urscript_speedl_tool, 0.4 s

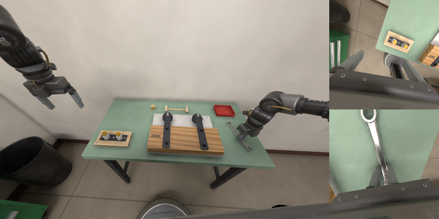R 468 593 360, 0 100 1, 98 -1 18, 18. L -416 311 342, 0 100 0, 100 0 7, 110. Base. Camera 1456, 0 70 71, 100 0 0

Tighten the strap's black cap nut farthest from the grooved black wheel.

speedl(in_tool([0.010, -0.008, -0.066, 0.00, -0.01, -0.33]), a=5) # right
rq_move(237) # right
speedl(in_tool([0.000, 0.000, 0.000, 0.00, 0.00, 0.00]), a=5) # left
rq_move(0) # left
set_base([0.000, 0.000, 0.000])
